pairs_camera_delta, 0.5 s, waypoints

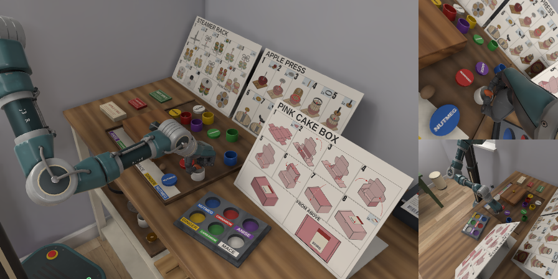R -35 95 1158, 0 80 59, 66 -44 60, 7, tips 17 31 107, 18 61 109, 6 45 67, -10 41 59, -22 40 54. Base. Camera 812, 1 -80 -60

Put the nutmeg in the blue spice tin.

position x=-6 y=-14 z=-8 rotation rx=-0.5 ry=+2.0 rz=+1.5 grip=+11 thumb thumb_x=-1 thumb_y=-7 thumb_z=+0 index index_x=-1 index_y=+9 index_z=+0 middle middle_x=+0 middle_y=-1 middle_z=+5 ring ring_x=+0 ring_y=+0 ring_z=+2 little little_x=+0 little_y=+0 little_z=+3 | base forward=+0 left=+0 turn_left=+0.0
